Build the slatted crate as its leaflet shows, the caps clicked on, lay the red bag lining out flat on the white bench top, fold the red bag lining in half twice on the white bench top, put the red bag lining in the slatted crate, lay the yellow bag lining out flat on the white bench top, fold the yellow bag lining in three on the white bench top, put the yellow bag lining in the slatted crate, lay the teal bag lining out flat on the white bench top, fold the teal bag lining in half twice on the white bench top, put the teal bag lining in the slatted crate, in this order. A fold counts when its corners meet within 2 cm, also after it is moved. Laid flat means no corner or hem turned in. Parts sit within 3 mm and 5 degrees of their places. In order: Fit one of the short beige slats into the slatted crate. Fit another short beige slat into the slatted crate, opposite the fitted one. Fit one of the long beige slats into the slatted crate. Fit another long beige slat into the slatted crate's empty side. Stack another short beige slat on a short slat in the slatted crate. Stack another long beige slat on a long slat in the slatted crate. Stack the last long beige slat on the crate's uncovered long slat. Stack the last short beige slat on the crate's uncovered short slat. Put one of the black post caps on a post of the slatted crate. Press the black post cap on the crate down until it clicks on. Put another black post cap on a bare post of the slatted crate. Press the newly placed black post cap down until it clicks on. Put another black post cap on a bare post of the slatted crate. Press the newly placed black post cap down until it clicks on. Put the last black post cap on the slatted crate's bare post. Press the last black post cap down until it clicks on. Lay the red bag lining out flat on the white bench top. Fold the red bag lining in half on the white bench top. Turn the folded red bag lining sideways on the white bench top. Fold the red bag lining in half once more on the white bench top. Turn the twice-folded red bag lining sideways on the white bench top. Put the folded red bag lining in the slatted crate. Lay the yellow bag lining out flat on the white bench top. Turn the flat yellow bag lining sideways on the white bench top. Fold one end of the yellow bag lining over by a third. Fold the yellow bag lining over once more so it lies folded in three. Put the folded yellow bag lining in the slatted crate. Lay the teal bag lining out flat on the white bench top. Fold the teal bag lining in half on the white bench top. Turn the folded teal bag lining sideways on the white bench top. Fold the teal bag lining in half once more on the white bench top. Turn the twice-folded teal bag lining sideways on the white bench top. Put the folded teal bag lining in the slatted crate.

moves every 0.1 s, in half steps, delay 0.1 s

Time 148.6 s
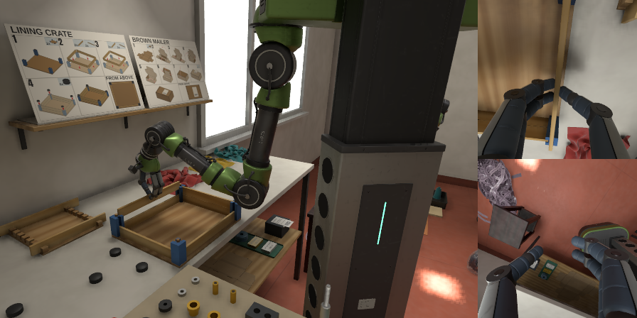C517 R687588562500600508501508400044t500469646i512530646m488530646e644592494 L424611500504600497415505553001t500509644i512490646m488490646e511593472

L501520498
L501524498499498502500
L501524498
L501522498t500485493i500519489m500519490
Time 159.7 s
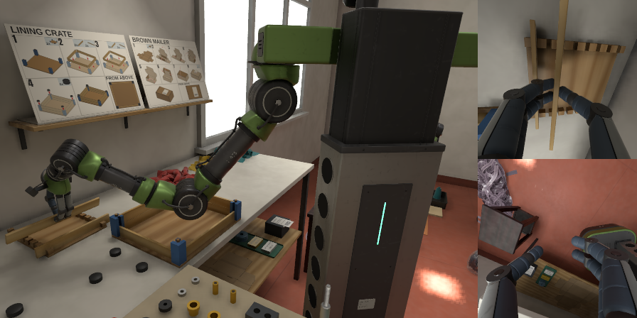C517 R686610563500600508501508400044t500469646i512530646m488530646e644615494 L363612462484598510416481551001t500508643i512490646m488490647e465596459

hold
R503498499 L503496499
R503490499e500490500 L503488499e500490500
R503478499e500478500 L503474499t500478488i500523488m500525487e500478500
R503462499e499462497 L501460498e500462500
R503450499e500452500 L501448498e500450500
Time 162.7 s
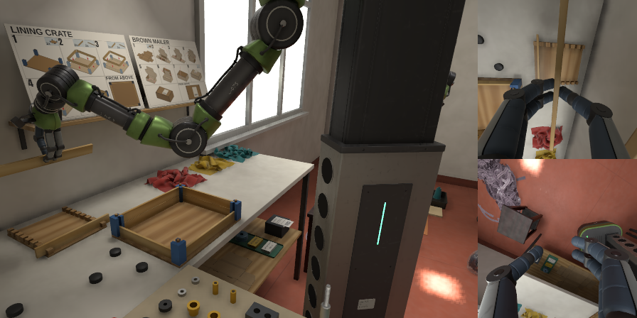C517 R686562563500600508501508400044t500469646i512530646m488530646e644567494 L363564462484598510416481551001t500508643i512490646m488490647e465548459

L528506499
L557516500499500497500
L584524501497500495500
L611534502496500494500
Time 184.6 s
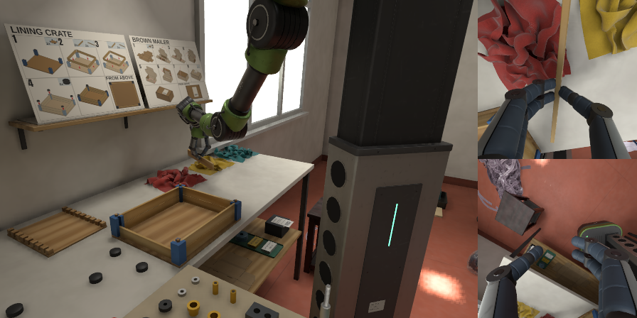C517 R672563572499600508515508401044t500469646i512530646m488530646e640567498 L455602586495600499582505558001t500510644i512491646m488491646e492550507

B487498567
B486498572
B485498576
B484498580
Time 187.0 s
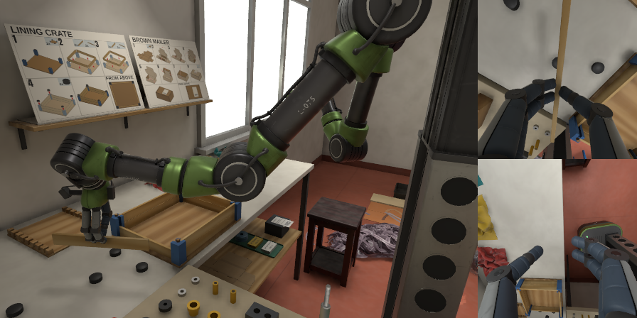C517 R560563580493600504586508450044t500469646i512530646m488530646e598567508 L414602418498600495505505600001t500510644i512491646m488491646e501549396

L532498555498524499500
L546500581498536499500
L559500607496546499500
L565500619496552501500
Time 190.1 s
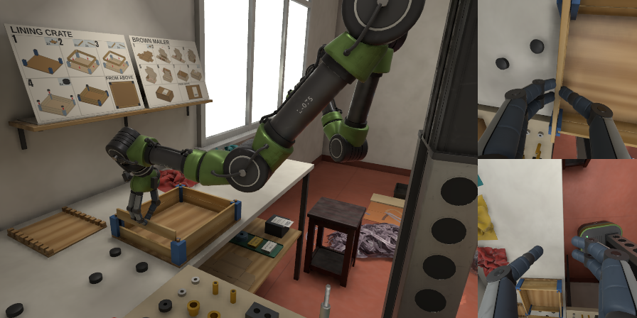C517 R560563580493600504586508450044t500469646i512530646m488530646e598567508 L432609451493599489553513584001t500510644i512491646m488492646e507551411

L501506498
hold
hold
hold
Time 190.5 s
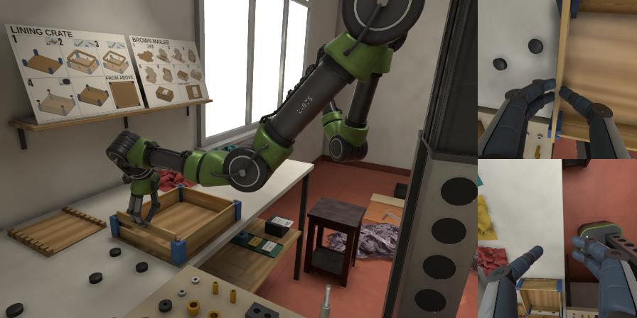C517 R560563580493600504586508450044t500469646i512530646m488530646e598567508 L432610451493599489553513584001t500510644i512491646m488492646e507551411

L503504499
L503512499502500501500
L503522499
L503526499
L503524499
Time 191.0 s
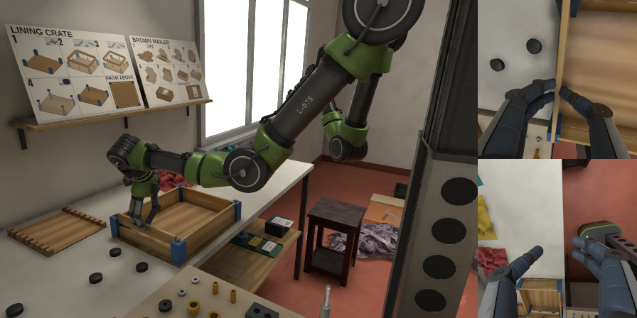C517 R560563580493600504586508450044t500469646i512530646m488530646e598567508 L432613451493599490553513584001t500510644i512491646m488492646e507551411

L501520498t500482491i500518491m500518490
Lt500494497i500506497m500507497
Lt500501500i500499500m500499500
Lt500502500i500498500m500498500
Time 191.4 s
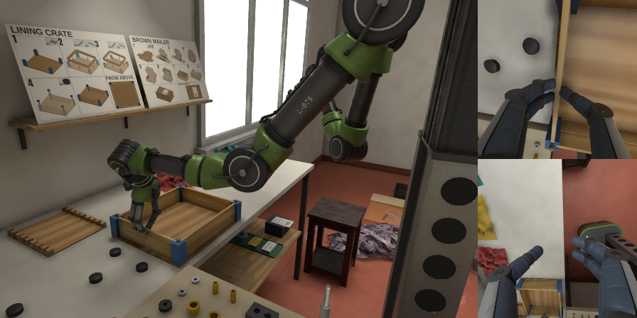C517 R560563580493600504586508450044t500469646i512530646m488530646e598567508 L432616451493599490553512584004t500511644i512490646m488491646e507551411

Li500498500m500498500
Lt500501500
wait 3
L503496499
L503492497
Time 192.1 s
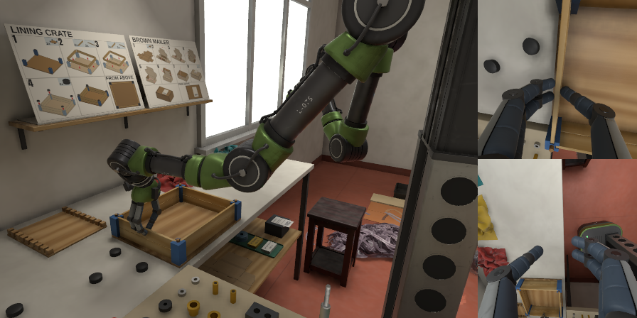C517 R560563580493600504586508450044t500469646i512530646m488530646e598567508 L432616451493599490553512584007t500513645i512488646m488489646e507551411

L501478496502498501500
L497462490502494501500
L487450477504484501500
L474448457504470499500t500504500i500495500m500495500
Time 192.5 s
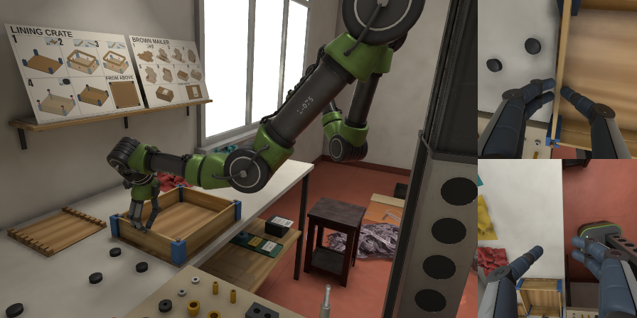C517 R560563580493600504586508450044t500469646i512530646m488530646e598567508 L432612451493599490552512585007t500513645i512488646m488489646e508552410

L459460435508454501500t500513500i500486500m500486500
L446476416511438499500t500517501i500482501m500482501
L438488403513428500500
L434496397511424499500i500492500
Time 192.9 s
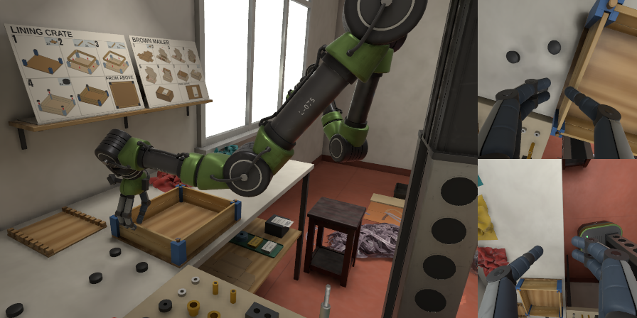C517 R560563580493600504586508450044t500469646i512530646m488530646e598567508 L425606441495600493527508596033t500526645i512476647m488476647e506552404

L434500397511424498500m500496500
L434506402510426497500
L445526414507436498500t500501500
L455550432505450497500
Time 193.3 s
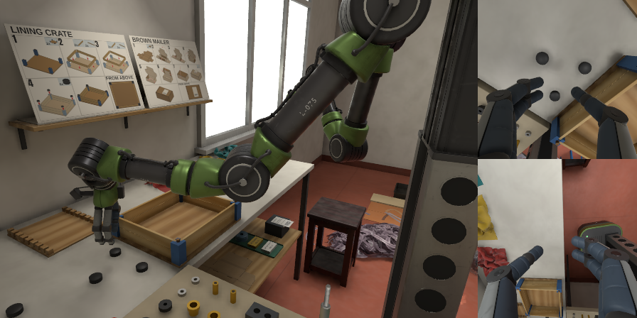C517 R560562580493600504586508450044t500469646i512530646m488530646e598567508 L415607426499600498490502599043t500530645i512471646m488470647e503551398

L473576455504466499500
L485590476
L495580490
L499560496499498502500
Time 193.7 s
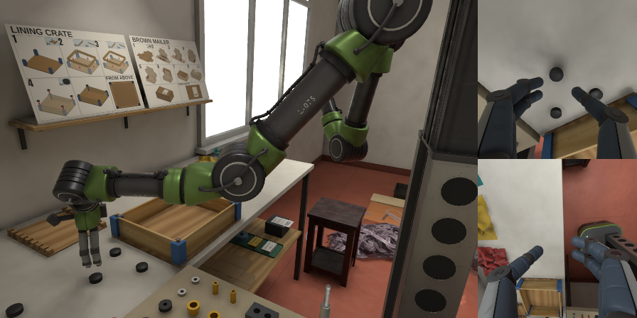C517 R560562580493600504586508450044t500469646i512530646m488530646e598567508 L409617417500600501467500594044t500531645i512470646m488470647e500549395

L503536499
hold
hold
hold
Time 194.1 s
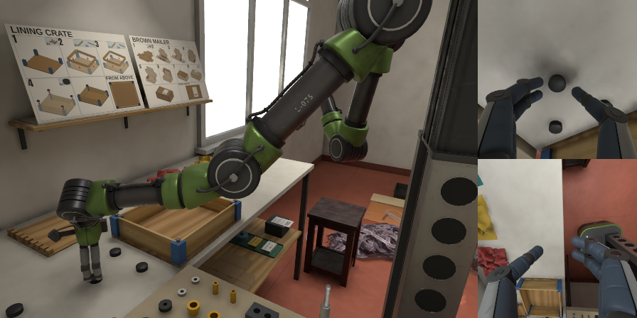C517 R560562580493600504586508450044t500469646i512530646m488530646e598567508 L409625417500600500466500594044t500531645i512470646m488470647e498547395

hold
L500502500498500499500
L500506500494500498500
L500514500492500497500
L500520500491500497500
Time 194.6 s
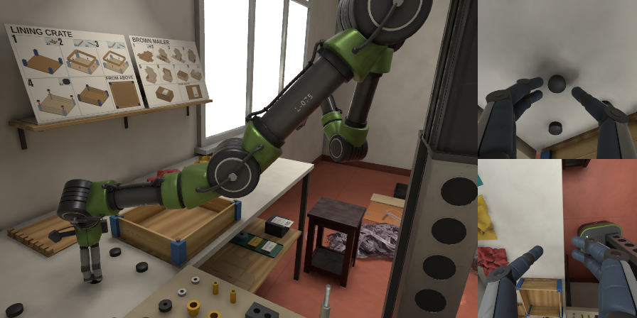C517 R560562580493600504586508450044t500469646i512530646m488530646e598567508 L408626417500600499466501594044t500531645i512470646m488470647e498547395

L500524500
L500520500494500498500
L503514499
L503508499
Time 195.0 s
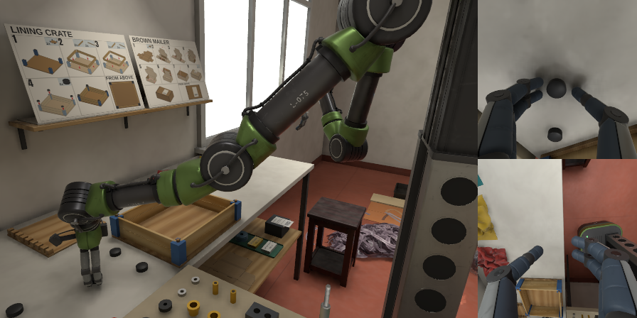C517 R560562580493600504586508450044t500469646i512530646m488530646e598567508 L408630417502600495466506594043t500531645i512470646m488470647e494543397

hold
hold
hold
Lt500497501i500504500m500505500
Lt500496500i500505500m500506499
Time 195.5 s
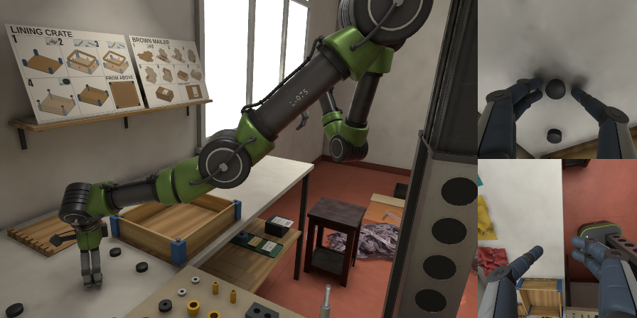C517 R560563580493600504586508450044t500469646i512530646m488530646e598567508 L408630417502600495466505594042t500530645i512470646m488470647e494543397

hold
Lt500495500i500505500m500506500
Li500505500
Lm500504500
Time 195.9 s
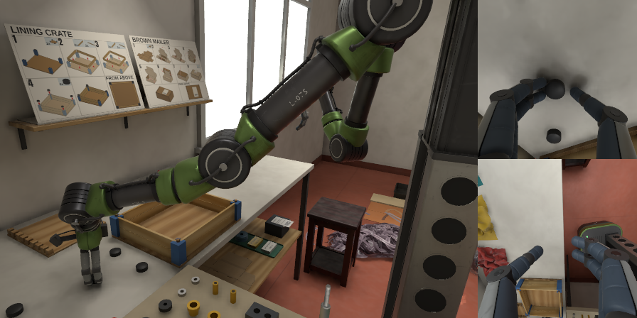C517 R560563580493600504586508450044t500469646i512530646m488530646e598567508 L408630418502600495466505594035t500528645i512475646m488476646e493543397

Lt500496500i500505500m500505500
Lt500496500i500505500m500505500
Lt500496500m500505500
Lt500496500i500505500m500505500
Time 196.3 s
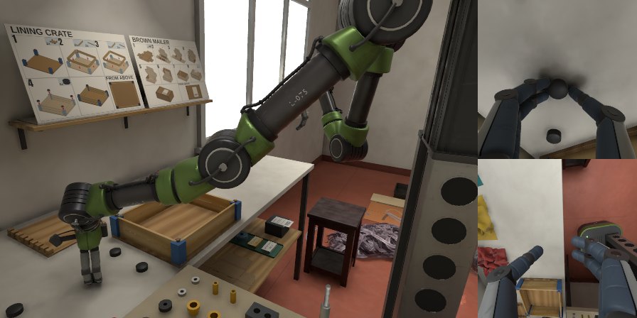C517 R560563580493600504586508450044t500469646i512530646m488530646e598567508 L408630417502600495466505594028t500526645i512481646m488481647e494543397

Lt500499500i500501500m500501500
Lt500489496i500508497m500509496
Lt500477491i500516493m500517493
Lt500470486i500522490m500523490
hold
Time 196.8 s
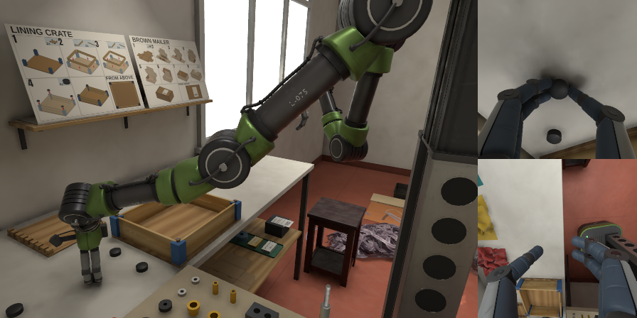C517 R560563580493600504586508450044t500469646i512530646m488530646e598567508 L408630417502600495466505594022t500523644i512484646m488484646e494543397

Lm500522490
Lt500473488i500522490
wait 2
L505496497
L505484497
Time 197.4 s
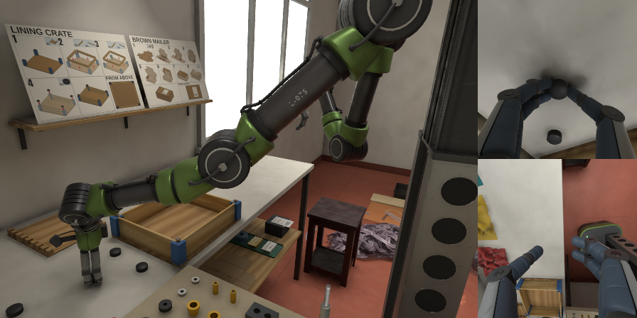C517 R560562580493600504586508450044t500469646i512530646m488530646e598567508 L408630417502600494466506594021t500522643i512484646m488484646e493543397

L503464497
L503440499
L508420503
L514406509
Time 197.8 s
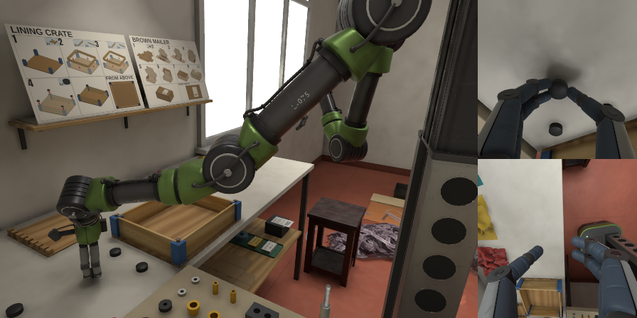C517 R560562580493600504586508450044t500469646i512530646m488530646e598567508 L408623417502600494466506594021t500522643i512483646m488484646e497547396

L527404520
L541412535500502500500
L562434553
L581454568500504500500
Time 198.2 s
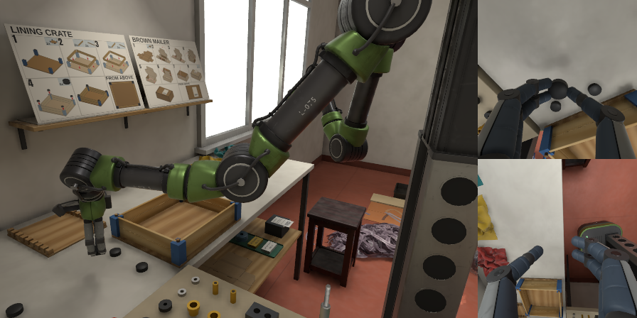C517 R560562580493600504586508450044t500469646i512530646m488530646e598567508 L412610421501600494467506594021t500522643i512483646m488484646e502550397

L595474581
L604488590501504498500
L611496595501504498500
L613498597501504498500
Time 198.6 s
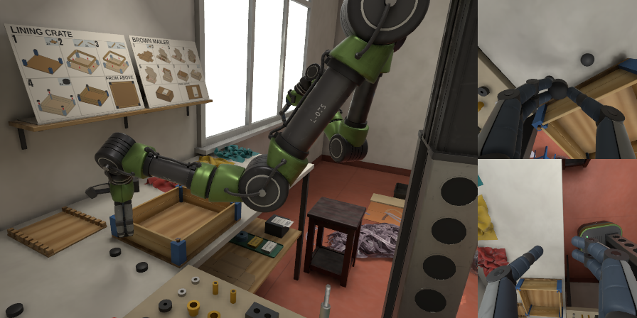C517 R560562580493600504586508450044t500469646i512530646m488530646e598567508 L427605434501600494469506595021t500522643i512483646m488484646e514557401

L613498597500504500500
L613498597500504500500
L613500597500506500500t500474489i500523490
L613500596
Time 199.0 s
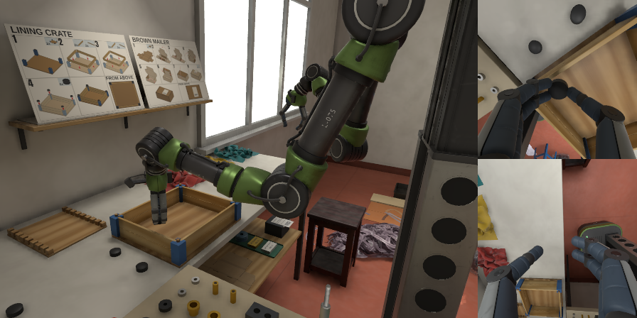C517 R560563580493600504586508450044t500469646i512530646m488530646e598567508 L446605450501600494471506595021t500522643i512483646m488484646e527563403

L613500596503506499500
L613500597
L613500597501504498500
L613498597500504500500
